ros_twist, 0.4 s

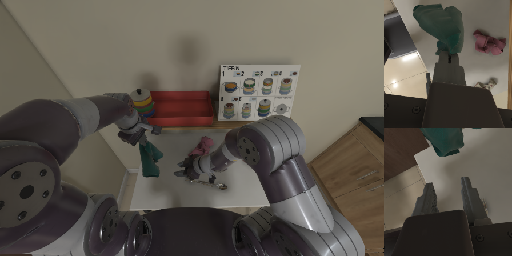R 319 59 331, 19 69 -69, 96 -29 -2, 36. L 359 194 494, 21 0 -98, 88 -43 19, 2. Base. Head 0 48. Camera 20 0 950, 67 0 -74, 0 -100 0

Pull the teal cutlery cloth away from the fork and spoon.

right_twist: {linear: {x: 0.097, y: 0.138, z: -0.005}, angular: {x: 0.30, y: -0.08, z: 0.36}}
right_gripper: {position: 0.030}
left_twist: {linear: {x: 0.001, y: 0.000, z: 0.000}, angular: {x: 0.00, y: 0.00, z: 0.00}}
left_gripper: {position: 0.000}
cmd_vel: {linear: {x: 0.000, y: 0.000}, angular: {z: 0.000}}
head: {pan: 0.00, tilt: 0.00}
